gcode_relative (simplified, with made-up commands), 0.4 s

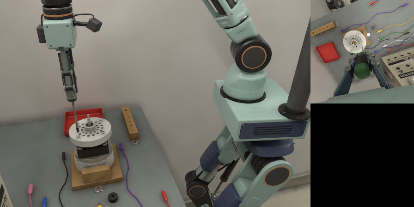R 555 152 310, 0 1 -100, -11 99 1, 26. Base. Camera 384 810 642, -6 -86 -51, -100 7 0

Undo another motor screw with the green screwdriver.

G91 G1 X2.7 Y-7.8 Z2.0 A0.0 B0.3 C-43.1 S0.0
